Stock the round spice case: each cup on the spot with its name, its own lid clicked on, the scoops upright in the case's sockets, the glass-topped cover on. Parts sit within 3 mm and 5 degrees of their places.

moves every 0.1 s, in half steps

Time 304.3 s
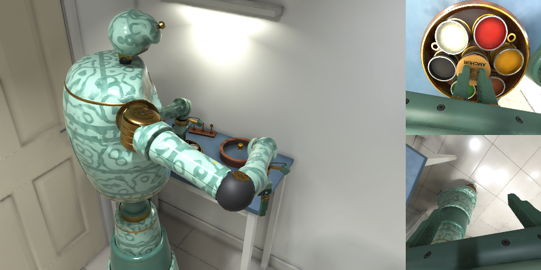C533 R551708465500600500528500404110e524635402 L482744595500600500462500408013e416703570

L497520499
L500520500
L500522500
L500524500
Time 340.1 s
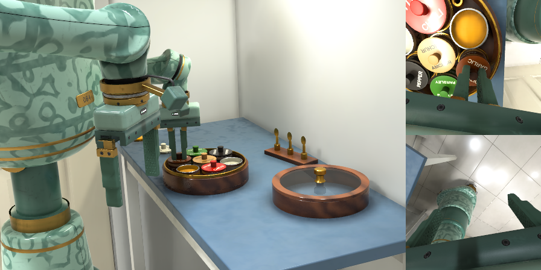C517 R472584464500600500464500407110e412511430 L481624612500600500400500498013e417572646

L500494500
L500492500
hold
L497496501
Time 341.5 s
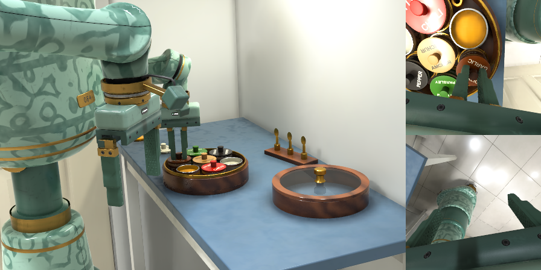C517 R472584465500600500464500407110e412511430 L481624612500600500400500498028e417572646

hold
hold
L498492503
L497472505500498500500e494502487
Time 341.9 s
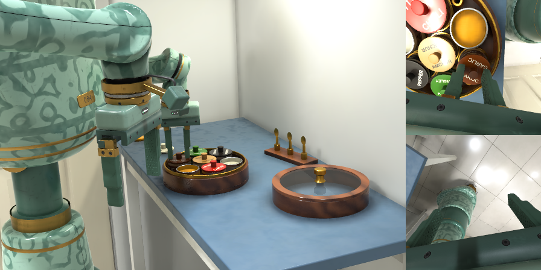C517 R472584465500600500464500407110e412511430 L481622612500600500400500498029e417572646

L495460520500490500500
L487466548500476500500
L484478570500468500500
L482490578500466500500
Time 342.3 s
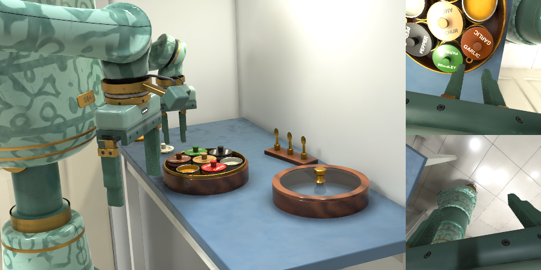C517 R472584465500600500464500407110e412511430 L478616623500600500402500480029e411570647

L482496578500466500500
L483500579502466501500e465478512
L482502578502464501500e468480507
L482504578500464500500e470480508
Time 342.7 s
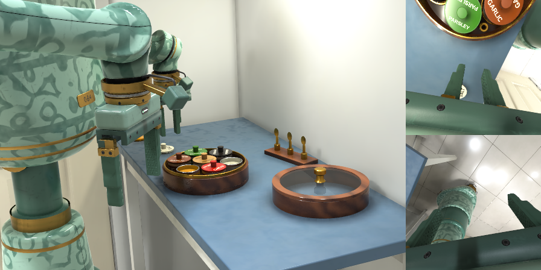C517 R472584464500600500464500407110e412511430 L474616640500600500411500455029e404565650

L482506578500466500500e473482507
L482508578500466500500e478484506
L482512578500466500500e482488503
L483516576503466499500
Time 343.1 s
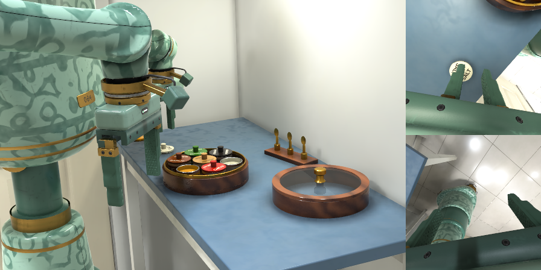C517 R472584465500600500464500407110e412511430 L470619657500600499425499434029e399562652

L483522567503470499500
L488528551500476500500
L492524533500486500500
L498512515
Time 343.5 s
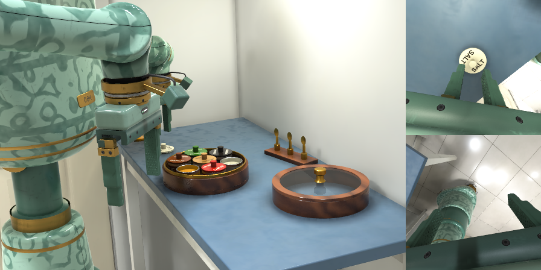C517 R472583465500600500464500407110e412511430 L468624666500600499436499423029e398561652

hold
hold
hold
L500500500500498500500
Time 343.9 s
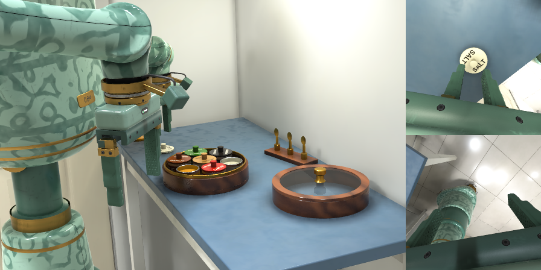C517 R472584465500600500464500407110e412511430 L468624667500600500436500423029e398561651

L500504500
L498520499
L498538499
L500542500
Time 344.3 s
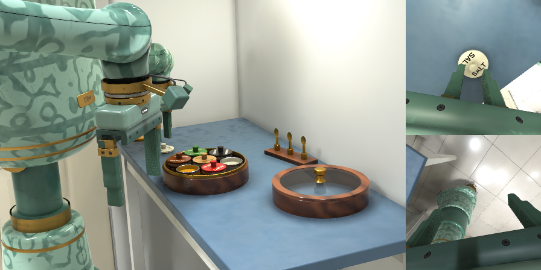C517 R472584465500600500464500407110e412511430 L468629666500600500436499423029e399562650

L500536500e508512484
L500526500
L498516499
L498508499
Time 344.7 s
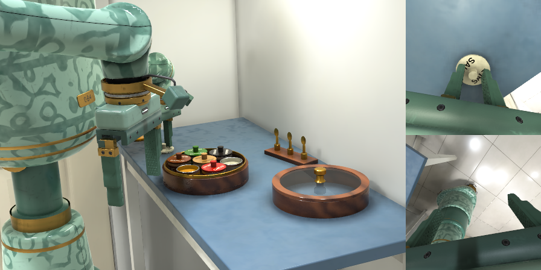C517 R472584465500600500464500407110e412511430 L468635666500600500436499423029e400564648

hold
hold
hold
L500498500500500500471
hold
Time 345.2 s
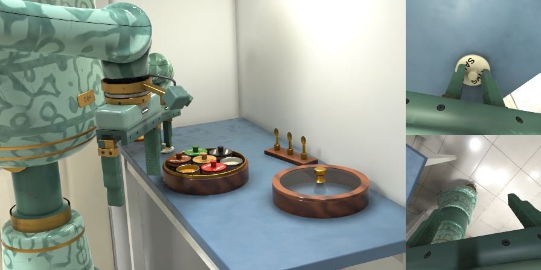C517 R472584465500600500464500407110e412511430 L468635666500600500436500423014e400564648

hold
hold
L501488498
L503468495500502500500
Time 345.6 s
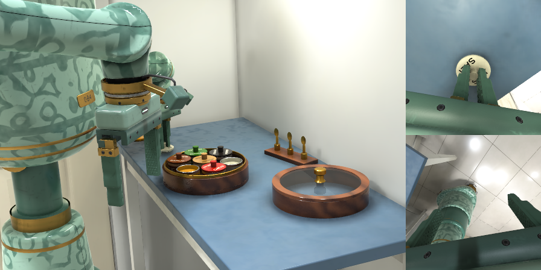C517 R472584465500600500464500407110e412511430 L468633666500600500436500423013e400564648

L510450480500504500500
L521440457500506500500
L532442438500510500500e517512499
L539450423500512500500e531520495
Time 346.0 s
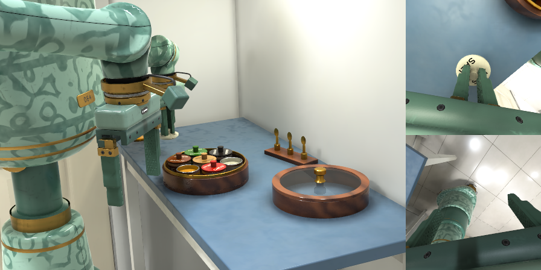C517 R472584465500600500464500407110e412511430 L473621656500600500432500427013e400564649

L543460416499512502500e542524492
L545466413499514502500e551528489
L545476413500514500500e557532483
L544482410500514500500e559534475
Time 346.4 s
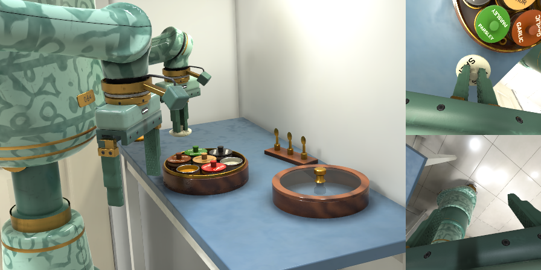C517 R472584465500600500464500407110e412511430 L483614637500600501425500434013e410570646

L545486408497514501500
L547490409497514501500
L547494409500514500500
L544498410500514500500e560524443
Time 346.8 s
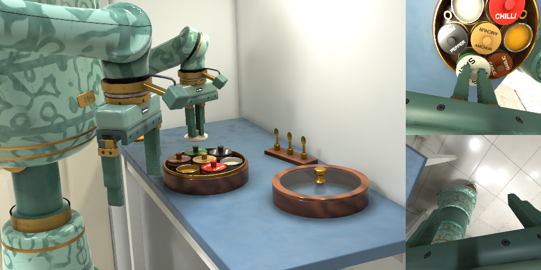C517 R472584465500600500464500407110e412511430 L493612618499600501418500443013e425576639

L545500408498514499500
L544502410498512499500
L539506423500510500500
L530508441498510499500
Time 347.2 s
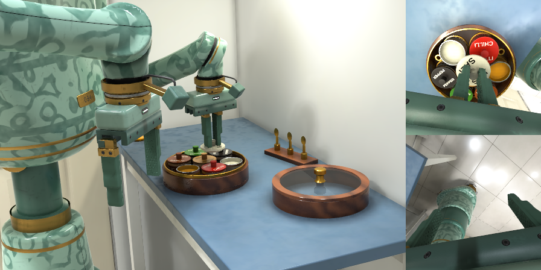C517 R472584464500600500464500407110e412511430 L502614600499600501413500450013e437579627

L518506462
hold
L499500497
hold
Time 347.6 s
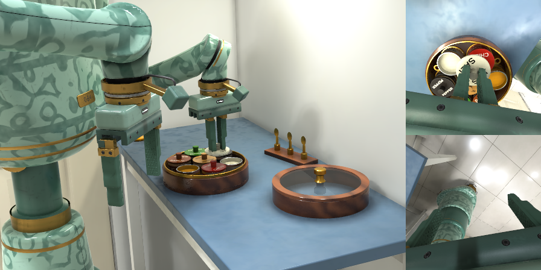C517 R472584465500600500464500407110e412511430 L504614597500600500413500451013e440580625

hold
L515510518
L531520535
L537524543
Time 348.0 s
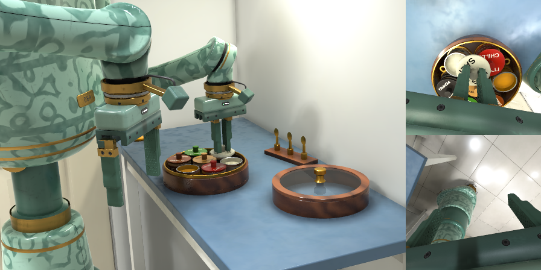C517 R472584464500600500464500407110e412511430 L508617601499600500413499452013e443579629

L534522541
L521520527
L509518512
L501518503
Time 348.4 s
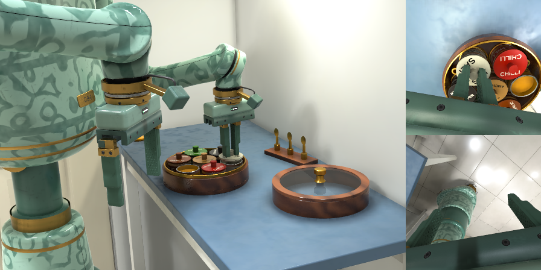C517 R472584465500600500464500407110e412511430 L512622606500600500413500451013e446578634

L500518500
L500522500
L500526500
L499526502
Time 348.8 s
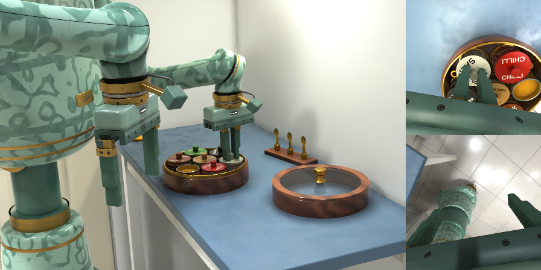C517 R472583464500600500464500407110e412511430 L512624606501600500413501451013e446577635

hold
hold
hold
L497508501
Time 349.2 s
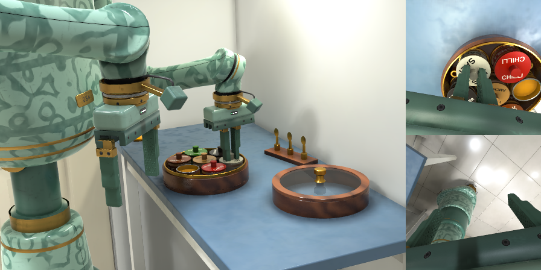C517 R472584464500600500464500407110e412511430 L512624606500600500413500451013e446577635

L499496502
L500492500
hold
L498496499
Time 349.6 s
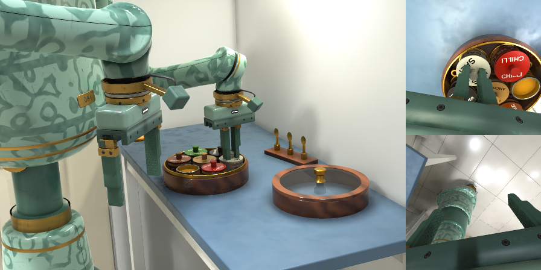C517 R472583465500600500464500407110e412511430 L512623606500600500413500451013e446578635

hold
hold
L500504500
L500510500
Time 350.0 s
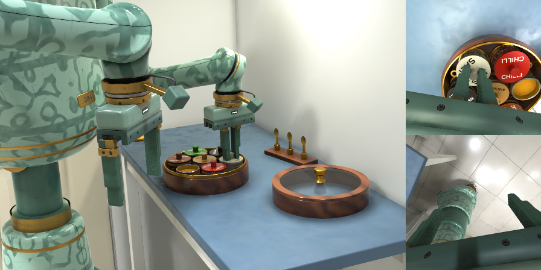C517 R472584465500600500464500407110e412511430 L512624606500600500413500451013e446578635

hold
hold
hold
L499504502502502501516
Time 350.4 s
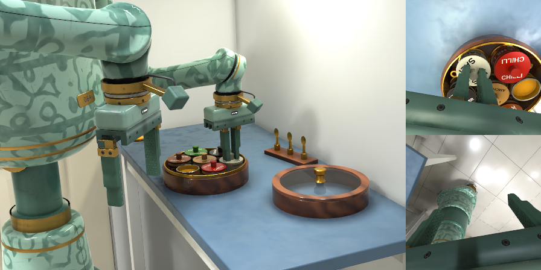C517 R472584465500600500464500407110e412511430 L512624606500600500413500451014e446577635

hold
L497504501500500500500
hold
L497502501
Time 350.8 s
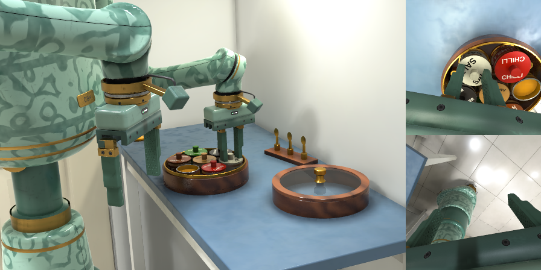C517 R472584465500600500464500407110e412511430 L512624606500600500412500452029e446577635

L499484502
L497464505
L493452528500496500500
L483454555500492500500
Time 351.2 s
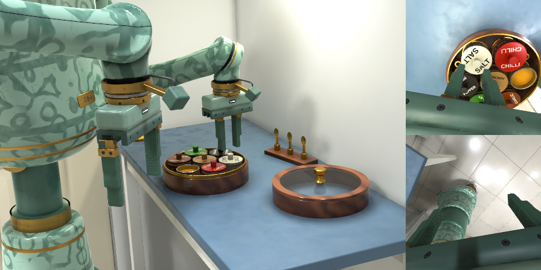C517 R472584464500600500464500407110e412511430 L511616610500600500413500450029e445578635

L478466576500492500500e471496525
L479482583502492501500
L481496570502492501500
L486504550500494500500
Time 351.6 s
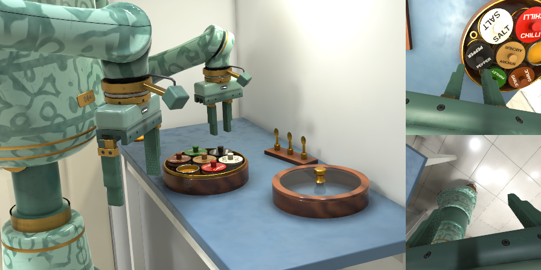C517 R472583465500600500464500407110e412511430 L506613626500600500416500445029e439576642

L492504525
hold
hold
L500500500
hold
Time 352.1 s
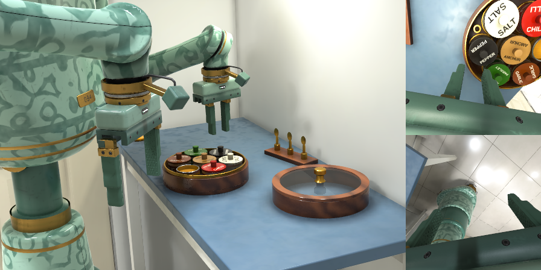C517 R472584465500600500464500407110e412511430 L506613628500600500417500445029e437576644

B503496504
B509488510
B516480516
B521473522
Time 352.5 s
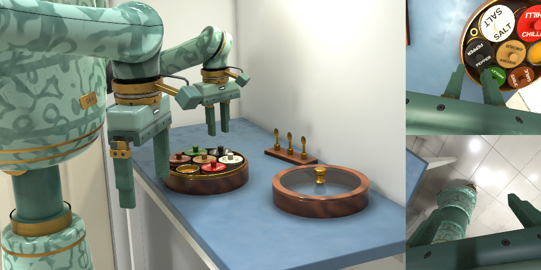C517 R478583460500600500467500406110e417511425 L506613624500600500419500442029e437576639

B526467527
B529464530
B530462531
B530462531
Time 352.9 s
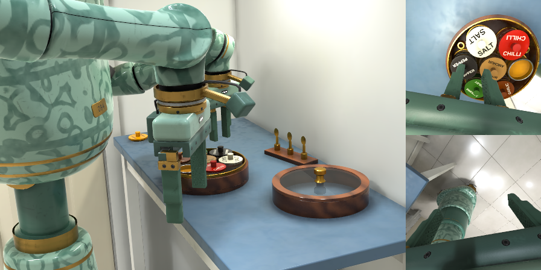C517 R493584447500600500476500403110e435511408 L506613613500600500424500435029e436576623

B528464529
B525468526
B520475521
B514482514
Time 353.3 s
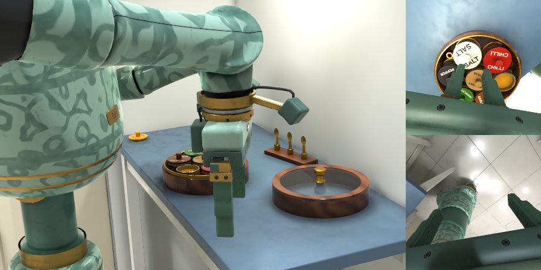C517 R507584438500600500483500402110e453511394 L508613604500600500429500429029e437576608

B508490508
hold
hold
hold
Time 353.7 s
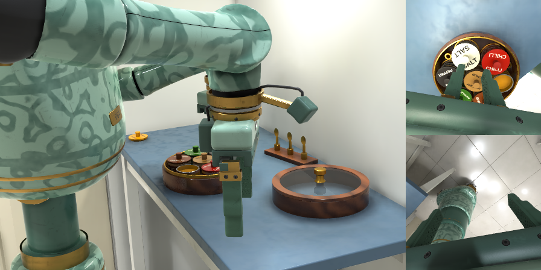C517 R508583438500600500484500401110e456511392 L508613604500600500430500429029e437576606

hold
hold
hold
hold
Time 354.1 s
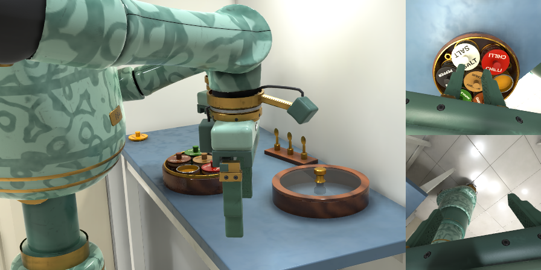C517 R508584437500600500484500401110e456511392 L508613604500600500430500429029e437576606

L488496521500492500500
L473490542500484500500
L459490564500476500500
L449494581500468500500e453488516
